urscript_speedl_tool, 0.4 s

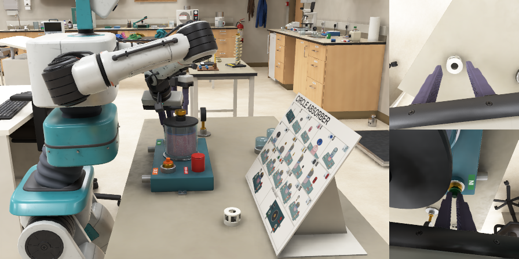R -94 410 1368, 9 85 52, -98 0 17, 11. L -71 449 1781, 0 100 0, 74 0 -68, 54. Base. Camera 506, 0 29 96, 100 1 0

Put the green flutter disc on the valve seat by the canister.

speedl(in_tool([0.004, 0.000, 0.007, 0.00, 0.00, 0.00]), a=5) # right
rq_move(240) # right
speedl(in_tool([-0.001, 0.001, 0.015, 0.00, 0.00, 0.00]), a=5) # left
rq_move(147) # left
set_base([0.000, 0.000, 0.000])
